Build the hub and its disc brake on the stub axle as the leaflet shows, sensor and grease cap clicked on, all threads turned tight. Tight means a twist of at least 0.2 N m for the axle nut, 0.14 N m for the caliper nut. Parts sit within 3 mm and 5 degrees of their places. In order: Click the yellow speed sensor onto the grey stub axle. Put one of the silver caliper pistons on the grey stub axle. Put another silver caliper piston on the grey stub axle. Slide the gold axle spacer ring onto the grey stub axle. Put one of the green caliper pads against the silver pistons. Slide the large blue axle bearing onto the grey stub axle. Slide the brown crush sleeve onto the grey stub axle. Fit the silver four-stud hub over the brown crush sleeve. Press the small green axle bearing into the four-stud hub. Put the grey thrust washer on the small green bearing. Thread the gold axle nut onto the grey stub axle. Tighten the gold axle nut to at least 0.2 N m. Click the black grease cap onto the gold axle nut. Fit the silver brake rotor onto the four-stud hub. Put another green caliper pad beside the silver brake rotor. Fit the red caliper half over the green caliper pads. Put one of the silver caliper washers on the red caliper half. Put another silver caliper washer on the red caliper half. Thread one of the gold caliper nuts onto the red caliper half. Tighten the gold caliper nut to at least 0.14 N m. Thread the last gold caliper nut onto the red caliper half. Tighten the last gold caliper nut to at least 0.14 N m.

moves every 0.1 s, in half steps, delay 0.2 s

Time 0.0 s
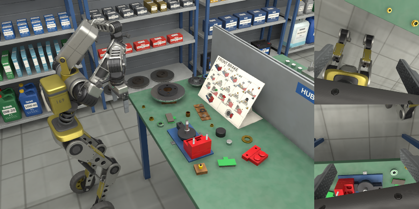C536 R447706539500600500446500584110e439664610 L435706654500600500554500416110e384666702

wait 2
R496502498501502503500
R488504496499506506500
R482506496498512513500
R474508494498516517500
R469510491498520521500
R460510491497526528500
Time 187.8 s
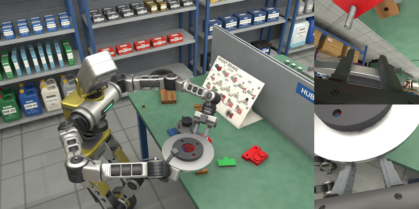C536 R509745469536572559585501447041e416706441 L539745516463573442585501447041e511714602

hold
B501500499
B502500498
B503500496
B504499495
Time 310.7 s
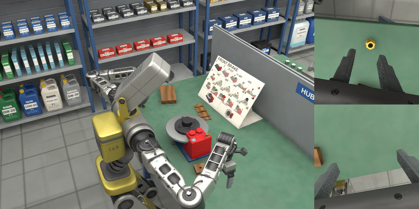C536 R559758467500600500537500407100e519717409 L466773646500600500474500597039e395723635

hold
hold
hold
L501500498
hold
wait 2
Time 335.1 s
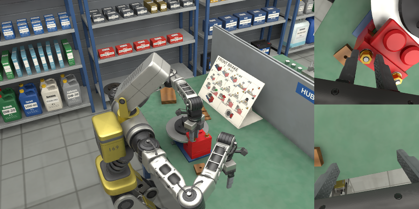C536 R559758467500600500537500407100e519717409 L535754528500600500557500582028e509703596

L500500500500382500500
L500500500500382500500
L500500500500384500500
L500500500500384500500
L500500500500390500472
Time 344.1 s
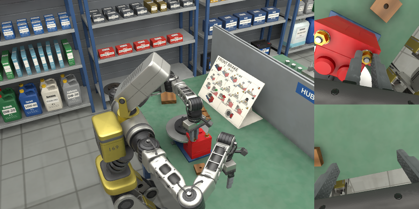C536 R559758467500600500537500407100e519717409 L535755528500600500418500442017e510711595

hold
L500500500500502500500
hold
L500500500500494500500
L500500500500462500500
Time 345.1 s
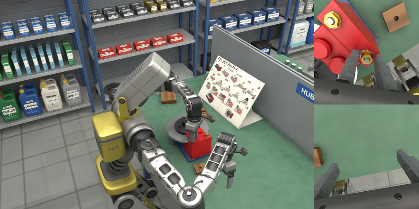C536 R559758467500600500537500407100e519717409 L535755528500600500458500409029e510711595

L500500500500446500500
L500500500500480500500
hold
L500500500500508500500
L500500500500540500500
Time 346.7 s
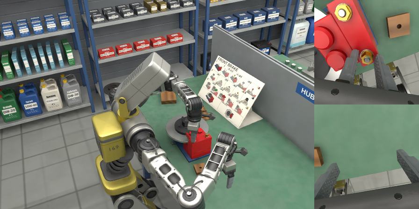C536 R559758467500600500537500407100e519717409 L535755528500600500473500404028e510710596

L480436526e483446525
L457428555e468436556
L440430575500500500522e456444576
L434438583e441442582
L440450575e441452574
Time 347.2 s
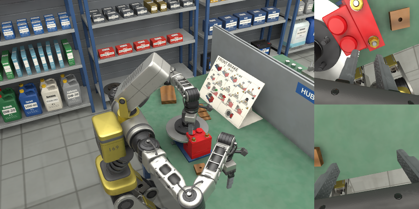C536 R559758467500600500537500407100e519717409 L532745532500600500473500404028e507701602

L454462557e454472553
L471478537501500503500
L488492516
hold
hold
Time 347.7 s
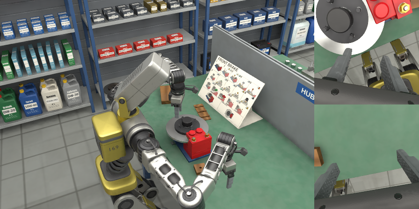C536 R559758467500600500537500407100e519717409 L516730551501600499473500404050e494691618

hold
hold
hold
hold
hold
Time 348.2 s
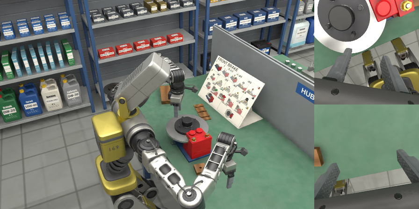C536 R559758467500600500537500407100e519717409 L516730552500600500473500404050e493691619

hold
hold
hold
hold
hold
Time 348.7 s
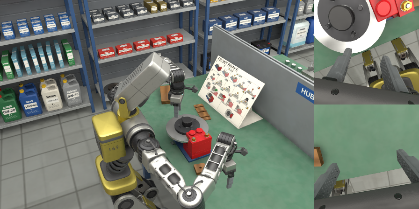C536 R559758467500600500537500407100e519717409 L516730552500600500473500404050e494691619

done
